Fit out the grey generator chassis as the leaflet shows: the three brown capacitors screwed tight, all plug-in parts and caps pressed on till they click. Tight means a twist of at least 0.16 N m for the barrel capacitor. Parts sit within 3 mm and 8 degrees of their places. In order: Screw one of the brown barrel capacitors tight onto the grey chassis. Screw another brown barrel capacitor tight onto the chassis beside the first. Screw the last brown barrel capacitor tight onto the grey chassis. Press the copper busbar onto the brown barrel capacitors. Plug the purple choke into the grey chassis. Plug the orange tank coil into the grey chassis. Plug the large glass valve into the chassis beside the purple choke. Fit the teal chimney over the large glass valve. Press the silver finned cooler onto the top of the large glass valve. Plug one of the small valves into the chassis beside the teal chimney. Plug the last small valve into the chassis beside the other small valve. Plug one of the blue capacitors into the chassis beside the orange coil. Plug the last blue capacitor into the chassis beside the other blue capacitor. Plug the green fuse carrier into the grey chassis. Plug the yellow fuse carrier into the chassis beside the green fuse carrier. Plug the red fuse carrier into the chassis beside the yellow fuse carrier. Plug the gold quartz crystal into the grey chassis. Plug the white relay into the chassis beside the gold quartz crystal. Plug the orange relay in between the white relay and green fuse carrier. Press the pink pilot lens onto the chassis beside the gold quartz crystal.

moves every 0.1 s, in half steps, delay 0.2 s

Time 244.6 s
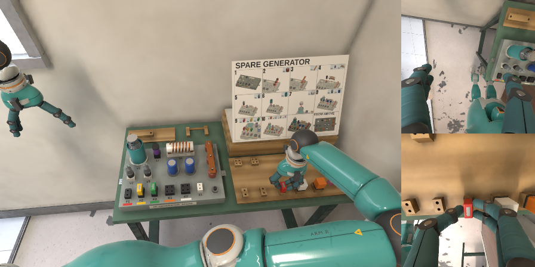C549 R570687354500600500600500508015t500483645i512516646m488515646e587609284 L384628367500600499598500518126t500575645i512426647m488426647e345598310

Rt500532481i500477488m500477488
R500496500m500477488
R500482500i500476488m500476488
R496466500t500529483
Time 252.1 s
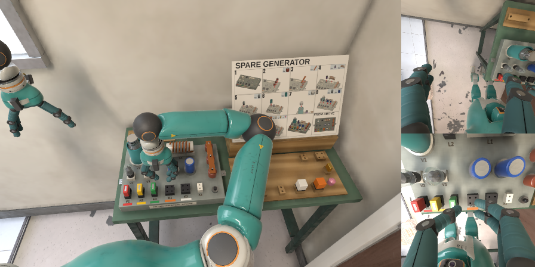C549 R474668352502600500600498510023t500479645i512520646m488520646e549624355 L384628367500600499598500518126t500575645i512426647m488426647e344597310

R630500522
R630502520500500500500
R630506520
R628508520
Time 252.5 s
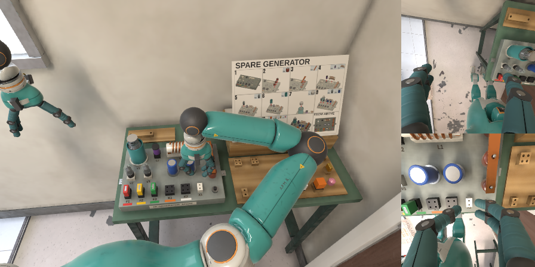C549 R503669356502600500599498510024t500479645i512520646m488520646e575623334 L384628367500600499598500518126t500575645i512426647m488426647e344597310

R628510522500500500500
R628510522
R628512520500500500500
R628512520e512478428
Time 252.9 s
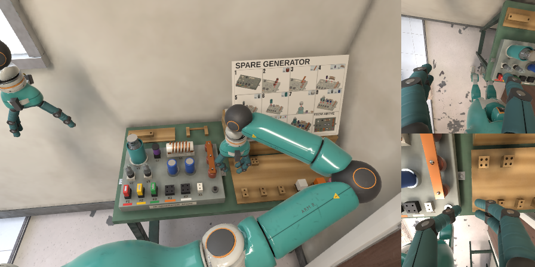C549 R531670361501600500600499509024t500479645i512520646m488520646e586616308 L384628367500600499598500518126t500575645i512426647m488426647e344597310

R628510520500500500500
R628510522
R628512522502500500500
R628512520502500500500
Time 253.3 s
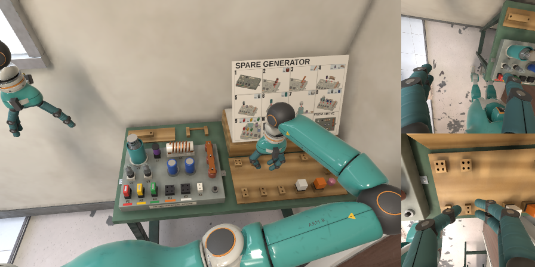C549 R556672365500600501600499509024t500479645i512520646m488520646e587612298 L384628367500600499598500518126t500575645i512426647m488426647e344597310

R626512520
R620512520
R608510520500500500500e504518522
R596510518
